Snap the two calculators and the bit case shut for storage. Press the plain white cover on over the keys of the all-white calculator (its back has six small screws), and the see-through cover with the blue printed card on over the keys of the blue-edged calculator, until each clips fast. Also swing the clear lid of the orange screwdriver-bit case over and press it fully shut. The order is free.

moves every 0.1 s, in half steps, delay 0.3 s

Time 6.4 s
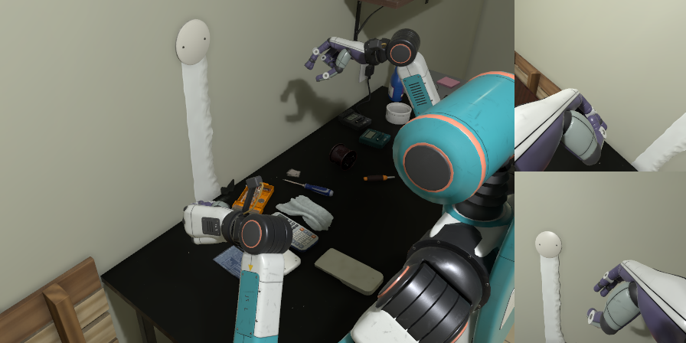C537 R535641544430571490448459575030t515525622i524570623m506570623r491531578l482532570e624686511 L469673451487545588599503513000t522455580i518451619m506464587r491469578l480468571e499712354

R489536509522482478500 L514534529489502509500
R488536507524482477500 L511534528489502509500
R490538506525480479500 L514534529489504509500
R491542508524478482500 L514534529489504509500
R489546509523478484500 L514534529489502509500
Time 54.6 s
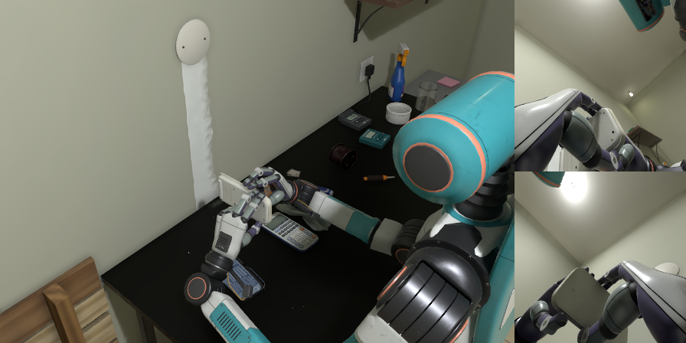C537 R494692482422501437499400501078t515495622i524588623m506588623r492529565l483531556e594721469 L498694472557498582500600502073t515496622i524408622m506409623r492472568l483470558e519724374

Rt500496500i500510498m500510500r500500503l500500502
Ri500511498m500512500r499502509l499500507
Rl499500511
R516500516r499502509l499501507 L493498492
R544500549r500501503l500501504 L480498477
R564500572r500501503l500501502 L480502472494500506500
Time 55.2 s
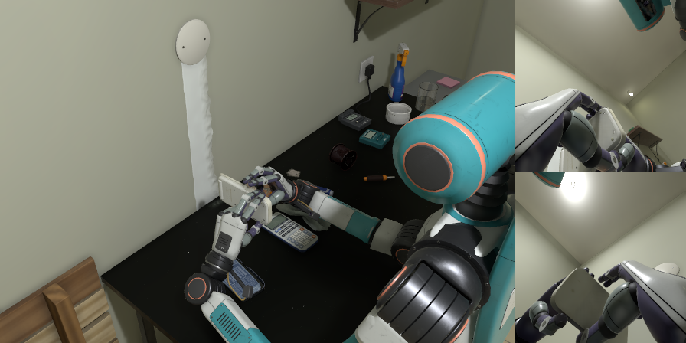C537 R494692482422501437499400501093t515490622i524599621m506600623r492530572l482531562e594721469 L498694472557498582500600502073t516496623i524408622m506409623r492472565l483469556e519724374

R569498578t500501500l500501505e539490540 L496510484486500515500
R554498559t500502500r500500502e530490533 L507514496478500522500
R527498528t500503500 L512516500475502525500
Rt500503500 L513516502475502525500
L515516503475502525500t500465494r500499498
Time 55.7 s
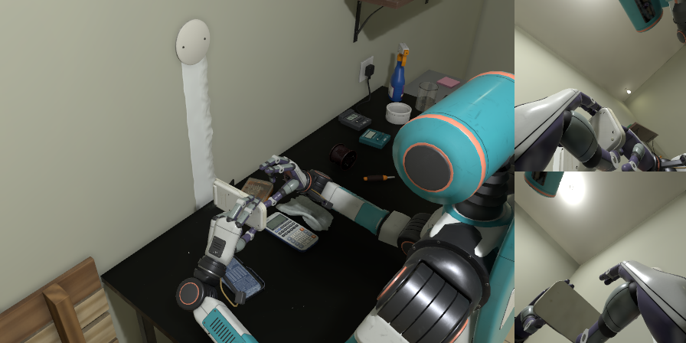C537 R507692497422501438499400501093t515490622i524600620m506601623r491531577l482532568e602720477 L496696468556508582493600495073t516496623i524408622m506409623r492472565l483469556e515722368

L516516505475502525500
L516516505475502525500
L516518505474502526500e464474477
L516518505473500525500e462470478
L515516503475500525500
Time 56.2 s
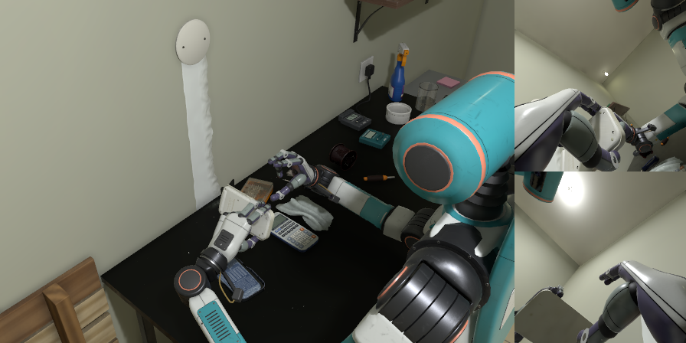C537 R509692499422501437499400501092t515494622i524600620m506601623r491531578l482532570e603719477 L499702469552540575470591472073t516496623i524408622m506409623r492471564l483469556e507718362

L516516505475502525500
L516518505475502525500
L516518505475502525500
L517518506475502525500
L517518506474500526500
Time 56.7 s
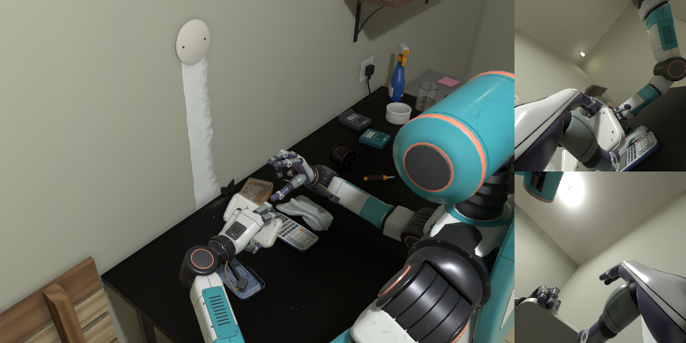C537 R509692499422501437499400501092t515494622i524600620m506601623r491531578l482532570e603719477 L503708470540569561450572452073t515496623i524408622m507409623r492471564l483469556e497710358

L517518506473500525500
L517518506474502524500
L517520506475502525500
L519520505475502525500
L519518505475502525500
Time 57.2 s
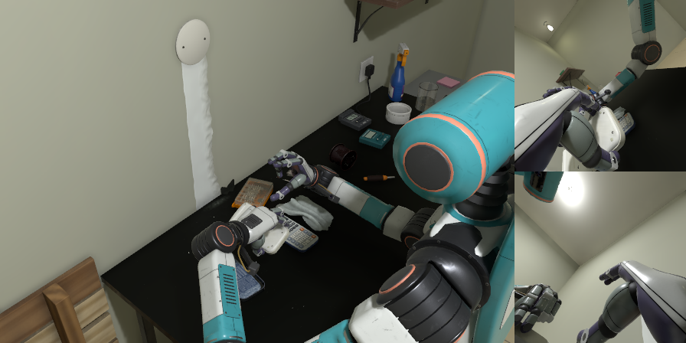C537 R509692499422501437499400501092t515494622i524600620m506601623r491531578l482532570e603719477 L507715471522589541436544438073t515496623i524408622m507409623r492471564l483469556e490703362

L518520508475502525500
L517526506476502523500
L515536506480500521500
L509544504487500514500
L505548502494500506500
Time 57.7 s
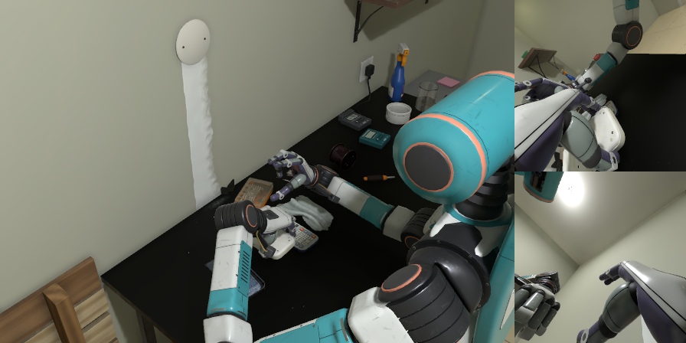C537 R509692499422501437499400501092t515494622i524600620m506601623r491531578l482532570e603719477 L511723472498599515427509432073t515496623i524408622m507409623r492471564l483469556e487697373

L502538499
L502518499
hold
hold
L499504498503502501500
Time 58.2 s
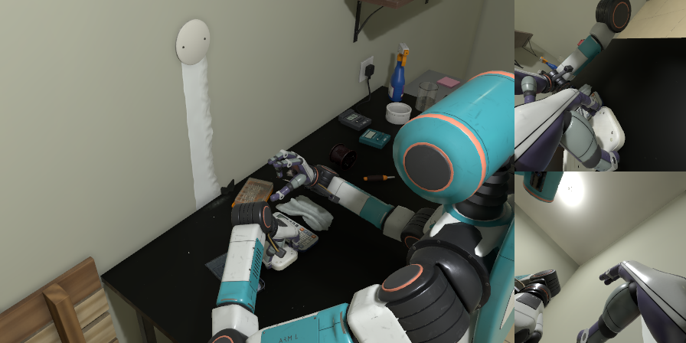C537 R509692499422501437499400501092t515494622i524600620m506601623r491531578l482532570e603719477 L512733472492599509427500431073t515496622i524408622m507408623r492471564l483469556e489699375

L499510498505502502500
L501514497
L501512497504500502500
L501512497505500502500
L501512497505502502500
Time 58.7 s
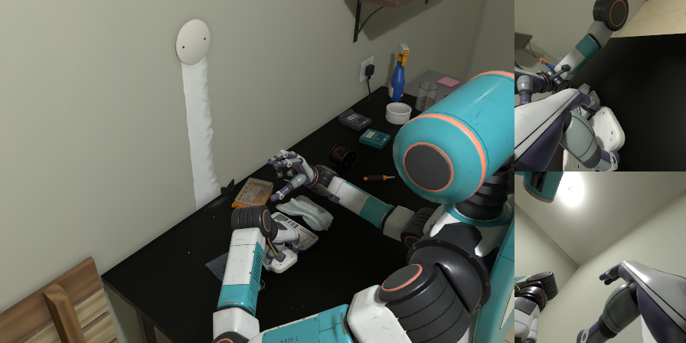C537 R509692499422501437499400501092t515494622i524600620m506601623r491531578l482532570e603719477 L512735472491599511427501432073t515496622i524408622m507408623r492471564l483469556e489700373

L501512497t503465494i500516502m499519498
L501512497503500501500t502473497i500512502m499514499
L501506497504500500500t500491500i500504501m500505500r500500499
Lt499500500i499500500m500499500r500500499
Lt500501500r499500500
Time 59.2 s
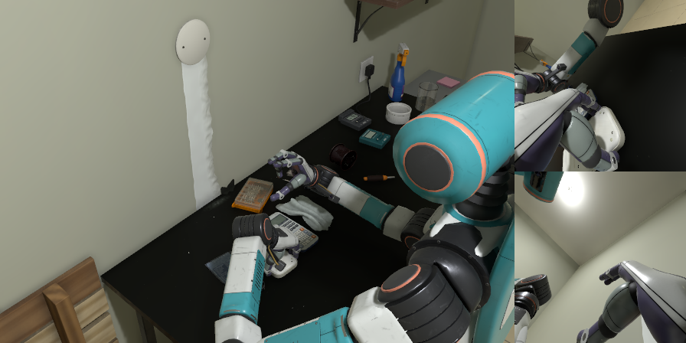C537 R509692499422501437499400501092t515494622i524600620m506601623r491531578l482532570e603719477 L512738472490599514426502433073t515496623i524408622m507408623r492471564l483469556e490702371

Li500499500m500499500r499500500
L499504498500500500500t500501500r500500499
Lt501503500i500497499m500497500r500500499
Lt501507500i500494498m500493500r500500503l500501504
Lt501509500i500493498m500491500r499499506l500500504
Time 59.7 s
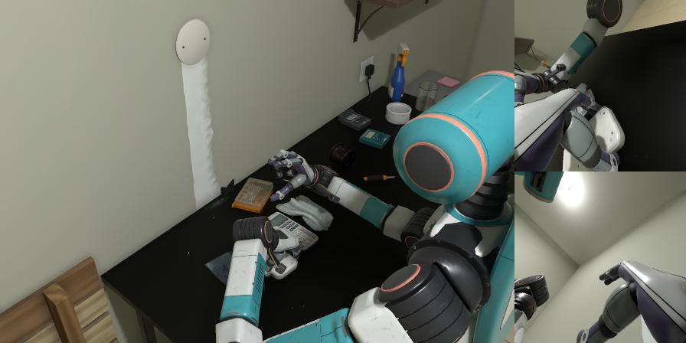C537 R509692499422501437499400501092t515494622i524600620m506601623r491531578l482532570e603719477 L513738472490598516426503433077t514498622i524406622m507406623r492471564l483469557e490702371

Lt501509499i500497499m500495500l500500507
L500500500t502507499l500500507
L500488500t502505499r500499503l500499508
L499470498m499501500r500499503
L495454496t500498500r500499503l500498505
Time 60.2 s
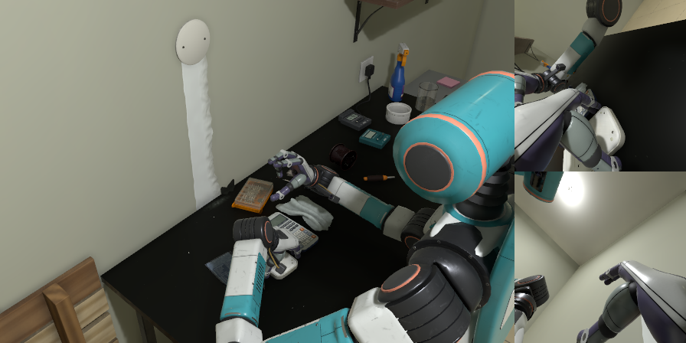C537 R509692499422501437499400501092t515494622i524600620m506601623r491531578l482532570e603719477 L512739472490598516426503433092t514506622i524400620m507398623r492470570l482469562e490702371

L487448489498502501500t499496501m500501500r500499503l500499502
L463460471496504500500l500499502
L440476451495506498500r500500502l500499502
L424486439495508498500
L422492439493508499500
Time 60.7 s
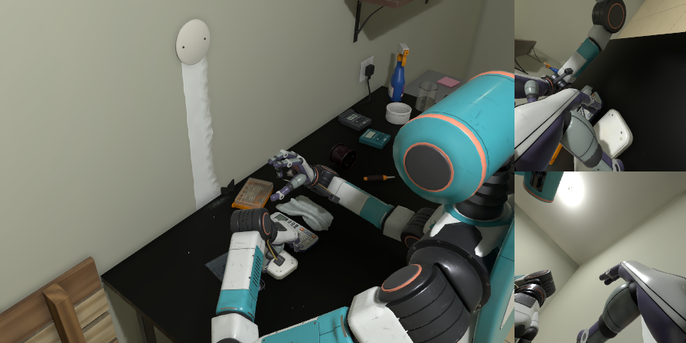C537 R509692499422501437499400501092t515494622i524600620m506601623r491531578l482532570e603719477 L508728469490598514425502434091t515506622i524401620m506399623r492469576l482468569e486698369

L441502453495506498500l501500501
L464510472497504499500
L483510487497502499500
L495504496
hold
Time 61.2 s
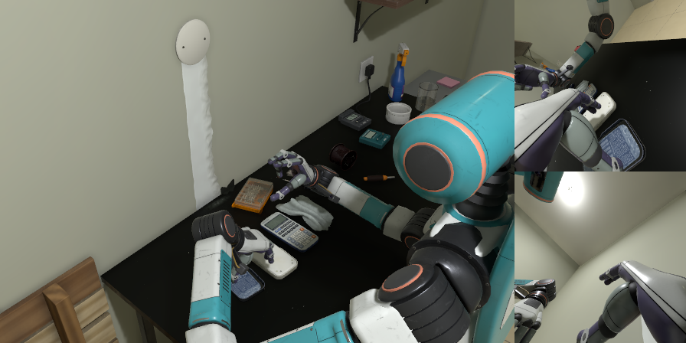C537 R509692499422501437499400501092t515494622i524600620m506601623r491531578l482532570e603719477 L493727456492599511421501438090t515505622i524401620m507399623r492469578l482467570e482693359

hold
L500522500498502501500
L500544500
L500540500
L499524498
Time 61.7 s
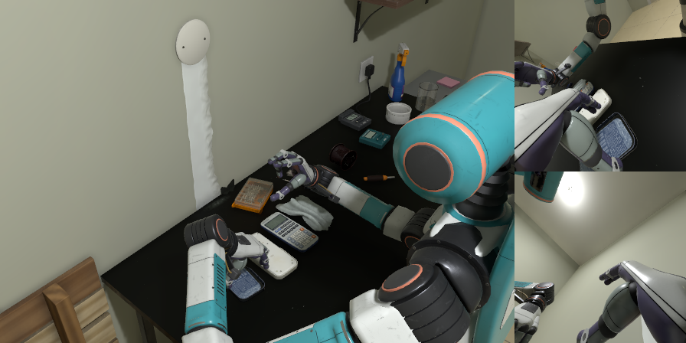C537 R509692499422501437499400501092t515494622i524600620m506601623r491531578l482532570e603719477 L491730455492599510421500439090t515505622i524401620m507399623r492469578l482468570e483693359

L499518498
L502516499
L502510499
hold
hold
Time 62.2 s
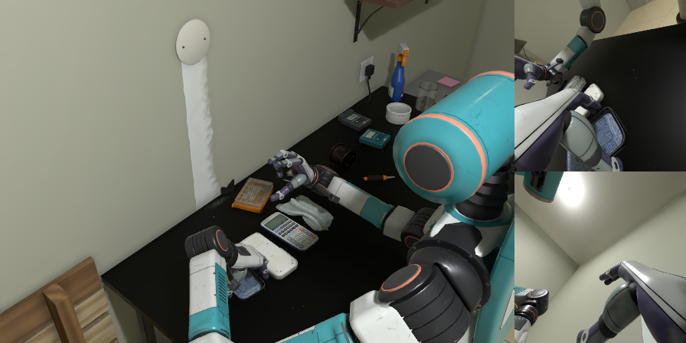C537 R509692499422501437499400501092t515494622i524600620m506601623r491531578l482532570e603719477 L491738455492599509420500439090t515505622i524401620m507399623r492469578l482468570e485696359

Li500497500m500501500
Lt500496500i500500501m500504500
hold
Li500503501m500504500
Lt500496500i500504501m500504500
Lt500496500i500504501m500504500
Lt500496500i500504501m500504500
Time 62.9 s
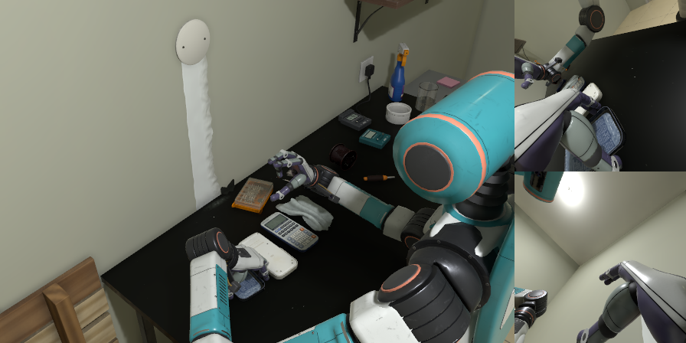C537 R509692499422501437499400501092t515494622i524600620m506601623r491531578l482532570e603719477 L491739455492599510420500439085t515502622i524401621m507403623r492469578l482468570e485696359

Lt500496500m500504500
Lt500499500m500499500
Lt500502500i500502501m500499500
hold
Lt500501500i500503501
Li500505501
Li500501500
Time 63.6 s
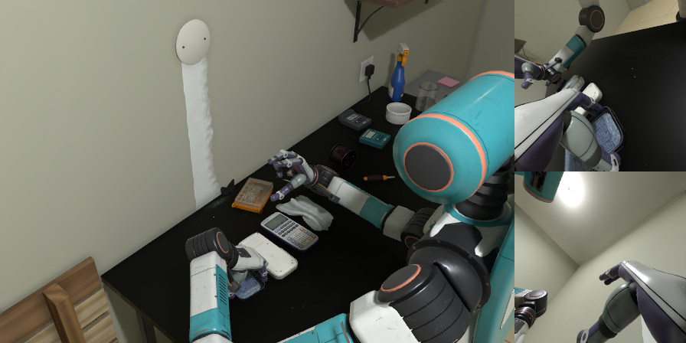C537 R509692499422501437499400501092t515494622i524600620m506601623r491531578l482532570e603719477 L491738455492599510420500439078t515500622i524407622m507406623r492469578l482468570e485696359

Lt501487500i500505501m500506500r500501498l501500499
Lt501473498i499511501m500513499r500501496l501501496
Lt502464495i499517501m499518498l502501496
Lt502466496i499518502r500501496l502501496
L500498500t502464494i499521501m499519497r500501496l502500496
R498500497 L500488500m500519498r500501496l501501496
R494500494 L500474500r500501496l501501496
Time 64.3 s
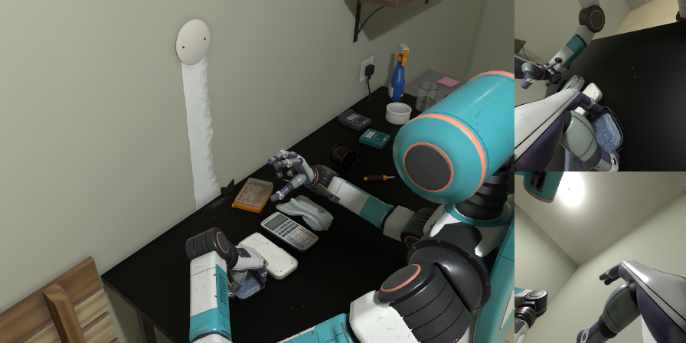C537 R509692499422501437499400501092t515494622i524600620m506601623r491531578l482532570e603719477 L491739455492599509420500439073t515496622i524409622m506409623r492470575l483469567e485696359

R493500492 L500458500r500501496l500501496
R494500494 L501450502501500497500e486480499
R494500494501500502500 L502452503507498492500r500501496l500500498
R493500492 L503458505513498486500r500501496l501499498
R493500492 L502464508520498479500
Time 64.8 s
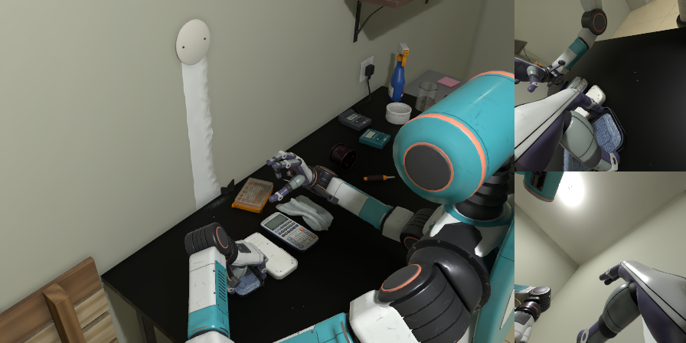C537 R508692498422501437499400501092t515494622i524600620m506601623r491531578l482532570e602719477 L491732455492599510420500439072t515497622i524409623m507409623r492471570l483470560e483693359

R494500494 L501470511525496475500
R494500494500498500500 L503474510525496472500t503464494r500500497l500500499
R493500492 L503474510525496472500
R493500492 L502474512525496472500
R494502494 L504474511524498473500
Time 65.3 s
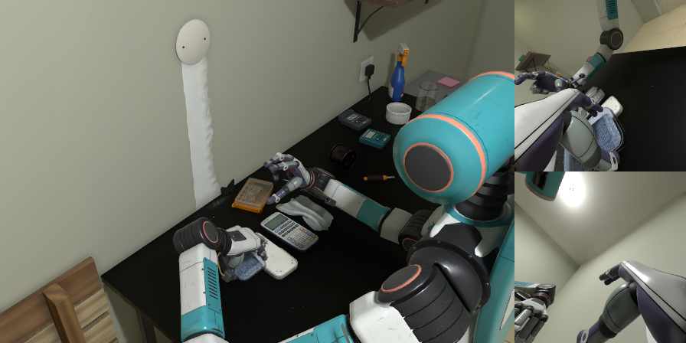C537 R506692496422500437499400500092t515494622i524600620m506601623r491531578l482532570e600720476 L492722458509596526424523439072t515497623i524409623m507409623r492472566l484469557e484695355

R496500493 L504474511525496475500
R496500493 L504474511526496474500
R493500492 L503476510525496472500
R494502494 L504476511525496472500
R494500494 L505476513526496474500
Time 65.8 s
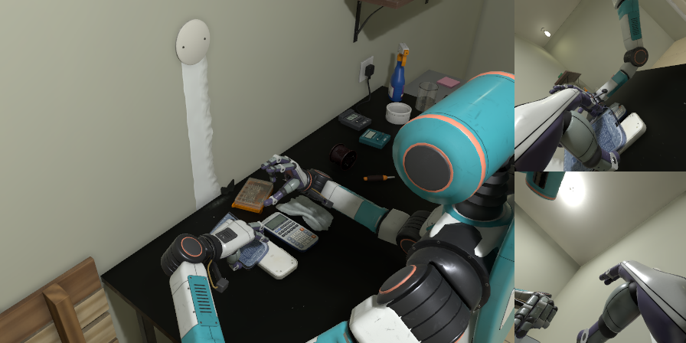C537 R504693494423500437499400500092t515494622i524600620m506601623r491531578l482532570e599720475 L494714461531582548436555446072t515497623i524409623m507409623r492472565l483469556e490702354

R494500494500498500500 L507476512526498474500
R493500492 L504476511524498473500e529526516
R493500492 L505476513524496473500e530526517
R494500494 L507478512525496472500e535530521
R495500496 L507478512526496474500
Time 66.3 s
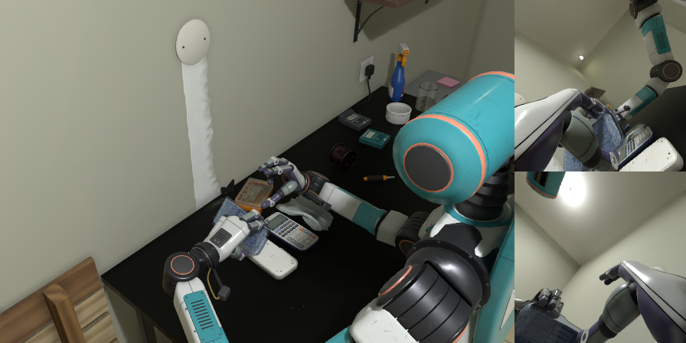C537 R502693493423500436499400500092t515494622i524600620m506601623r491531578l482532570e598720474 L495707465548558566456581462072t515497623i524409623m507409623r492472565l483469556e498711358

R494500494501500502500 L505476513526496474500
R495500491 L508476514525496472500
R494500494 L508478514524498473500
R494500494 L508478514525498475500
R493500492 L506482510520498479500
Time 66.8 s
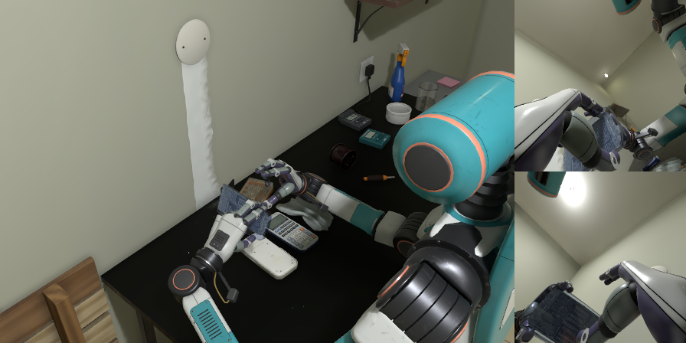C537 R501693491423500436500400500092t515494622i524600620m506601623r491531578l482532570e596720473 L497699469556527578480596482072t515497623i524409623m507409623r492472565l483469556e508719365

R494500494500498500500 L504488507514498485500
R497500495 L502492503507498492500e522510518
Le517508513
L503498501
hold
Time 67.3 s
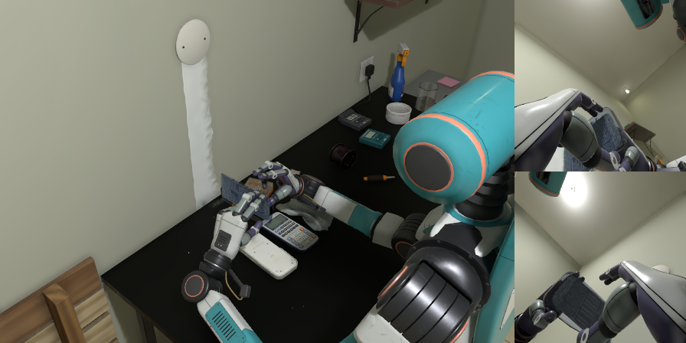C537 R499694489424500435500400500092t515494622i524600620m506601623r491531578l482532570e595719473 L498694472557501582499600499072t515497623i524409623m507409623r492472565l483469556e517723372

hold
R484500484500498500500
R470500467500496500500
R470498467
R483498478
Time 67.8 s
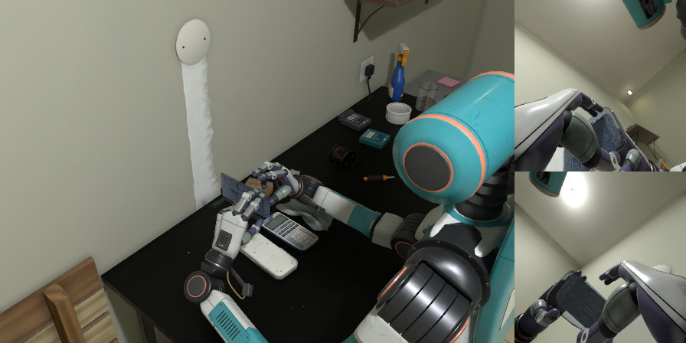C537 R499694489424500435500400500092t515494622i524600620m506601623r491531578l482532570e594719472 L498694473557501582500600499072t515497623i524409623m507409623r492472565l483469556e518723373

R494500490
Re504500502
hold
Ri500498501m500499500
R500498500t500503500i500495502m500496500
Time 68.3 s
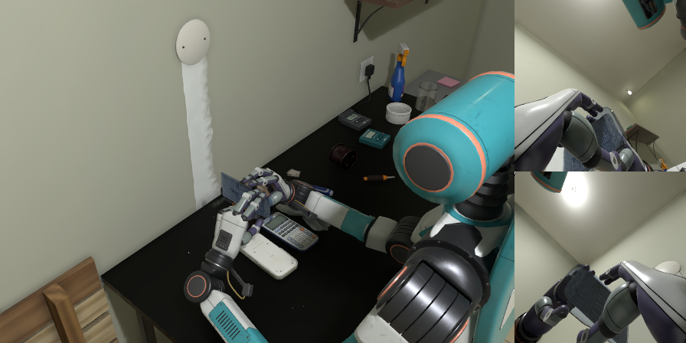C537 R493694482425500434500400500092t515494622i524600620m506601623r491531578l482532570e591719470 L498694473557501582500600499072t515497623i524409623m507409623r492472565l483469556e518723373

hold
Rt500503500i500495501m500495500
Rt500503500i500499500m500495500
Rt500503500i500501500
Ri500502500m500495500
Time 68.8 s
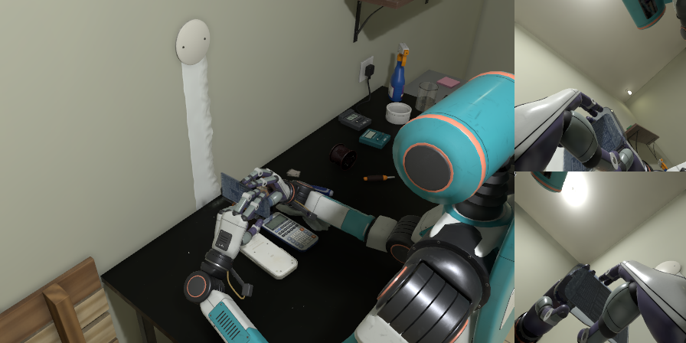C537 R493694483425500434500400500086t515496622i524596622m506598623r491531578l482532570e591719471 L498694473557501582500600499072t515497623i524409623m507409623r492472565l483469556e518723373

Rt500503500i500502500m500495500
Rt500503500i500503500m500501500
Rm500501500
Rt500504500i500497501m500496500
Rt500518500i499489502m500488499r500499496l501499498
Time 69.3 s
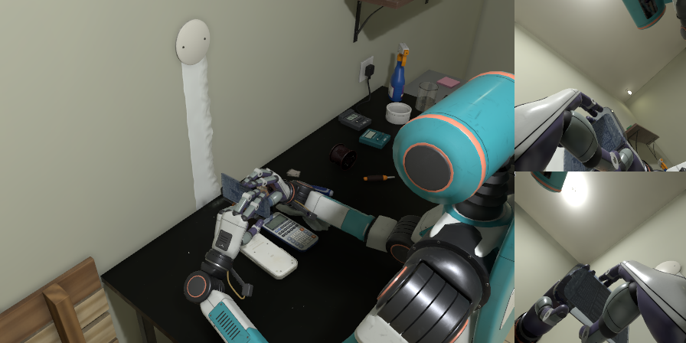C537 R493694483425500434500400500081t515501622i524598621m506594623r491531578l482532570e591719471 L498694473557501582500600499072t516497623i524409623m507409623r492472565l483469556e518723373

Rt501530498i499483503m500482499l501499496
Rt502534496i499484502m500481498r500499496l502499496
Rt502535495i499484502m500480498r500499496l502499496
Rr500499496l502500496
Rr500499496l501499496 Lt501472497i498515501m500514499
Rr500499496l501499496 Lt500490500i499505501m500505500
Rr500499496l500499496 Lt500501500i500499500m500499500r500499500
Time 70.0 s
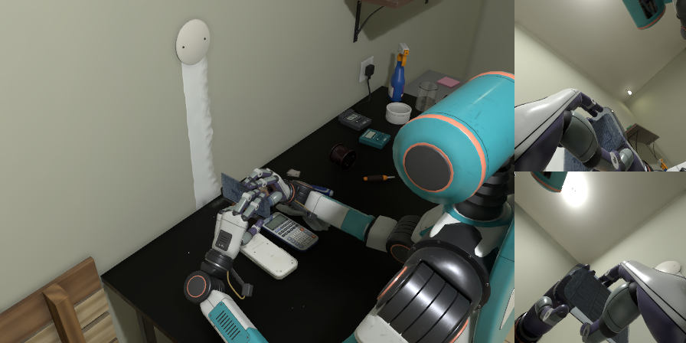C537 R493694483425500434500400500075t515503623i523593622m507592623r492530573l484531564e591719471 L498694472557501582500600499072t516497623i524409623m507409623r492472565l483469556e518723373

Lr500500501
Rt502536495r500499496 Li500499500m500499500r500501500
Rr500499496l500501499 Lt500499500i500499500m500499500r500500499
Lt500502500i500497499m500497500r500500499
Lt500505500i500494499m500494500r500500503l500500503
Ri500486502m499481498r500500497l500500499 Lt499509499i500492498m500491500r499499506l499500508
Lt499505500i500495499l499500506
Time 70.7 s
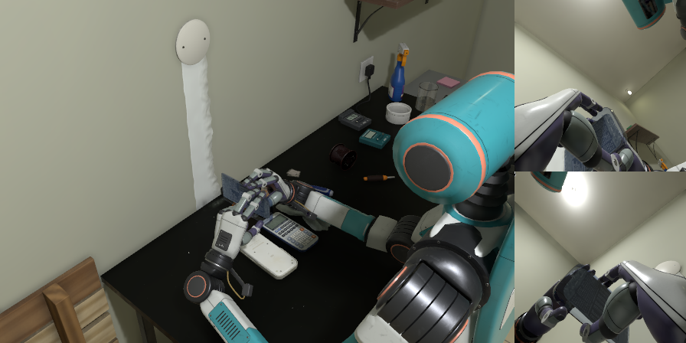C537 R493694483425500434500400500075t515502623i523592622m507591623r492528567l483531558e591719471 L498694472557501582500600499078t516500622i524407622m507407623r493472565l483469556e518723373

Lm500497500r499497507l499499509
Lt500499500
R504498502 L498498497r500498505l500499506
R515498514 L486498483r500499503
R527500528501500497500 L472500467r500499502l500499502
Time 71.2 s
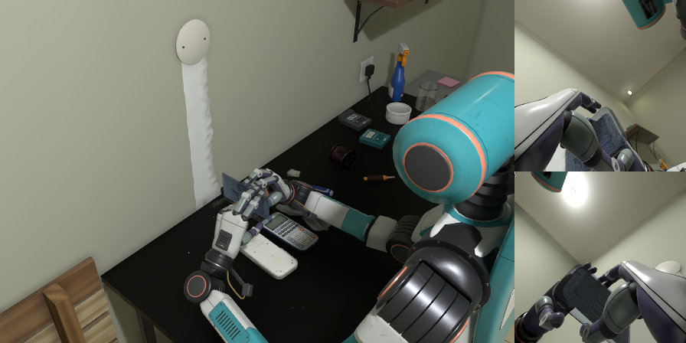C537 R493694483425500434500400500075t515502623i524592622m506591623r492528565l483531556e591719471 L498694473557501582500600499093t515507622i524400620m507399623r492470574l482469566e518723373

R531508526510500490500 L466502464495498507500r500500501l500499502
R529514518520500482500 L467504470489498513500
R526516513524502477500 L480504486482498522500
R524518510527502475500 L494508501478496526500
R526518509527500475500e549486541 L500510509476496527500e463476471
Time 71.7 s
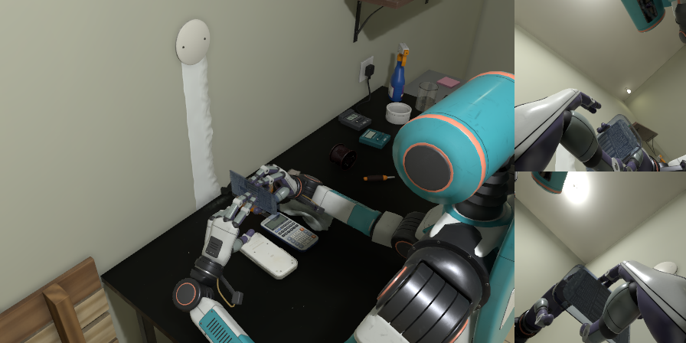C537 R499696488425510434493401493075t515502623i524592622m506591623r492528565l483531556e598719475 L492694466556507582495600495092t515506622i524400620m507399623r492469578l482468570e514722368

R526518509527500475500e548482540 L501508511475496528500
R523518508527502475500e544482537 L499508510475496528500
R522518506526502476500 L499510510475496528500
R523518508526500476500 L501510511475494528500
R523518508527500475500 L502508512476494527500
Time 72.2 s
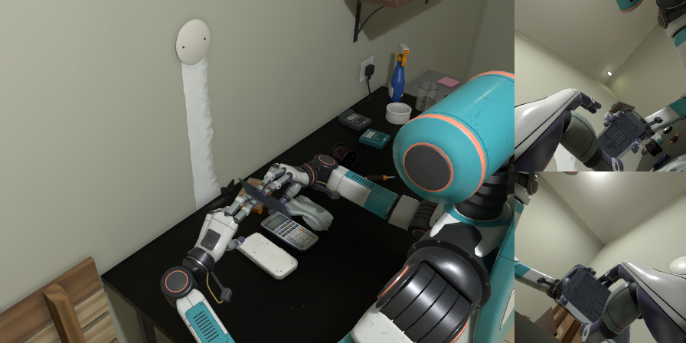C537 R506702491431543442470410468075t515502623i524592622m506591623r492528565l483531556e610715486 L490698467548539579471592473092t515506622i524400620m507399623r492469578l482468570e503715361

R523518508527502475500 L501510511476496527500
R523518508526502476500 L501510511475496528500
R522520506526502476500 L502510512475496528500
R522520506527500475500 L502510512476496530500
R522520506527500475500 L502510512476496530500
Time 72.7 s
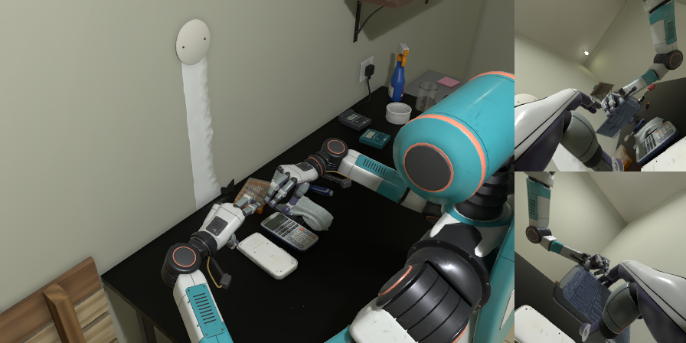C537 R512709493443571458451430449075t515502623i524592622m506591623r492528565l483531556e619709494 L490702470530567568451572451092t515506622i524400620m507399623r492469578l482468570e494707358

R521520504527502475500 L501510511475496528500
R521520504527502475500 L502510512476496527500
R520520507526500476500 L502512512476496527500
R520520507525500475500 L503512514475496528500
R521522504527502475500 L503512514475496528500
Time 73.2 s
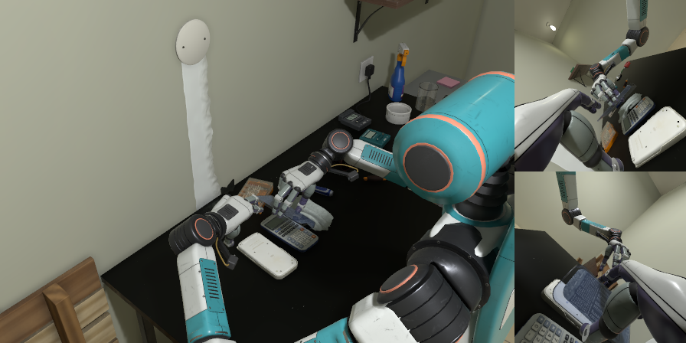C537 R519716496462590479437458435074t515502623i524592622m506591623r492528565l483531556e624702501 L490706473507586551437543436092t515506622i524400620m507399623r492469578l482468570e486698361

R521522504527502475500e502472520 L505512513476496527500
R521520504526500476500 L504512511476496527500
R516516505521500481500 L503510510481496522500
R511512503514500488500i499487502r500501498 L501508506487496517500
R505504502508500493500 L501504502493498508500
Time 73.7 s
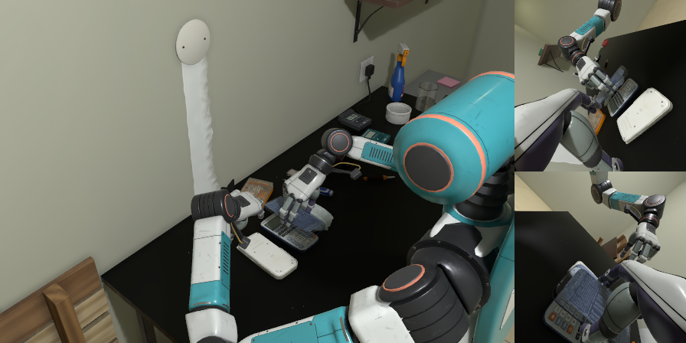C537 R525722498484599503430491429074t515502623i524592622m506591623r492528565l483531556e625695506 L489711476482594529433510427092t515506622i524400620m507399623r492469578l482468570e482691370

R503500498502500496500
hold
hold
R500500500
hold
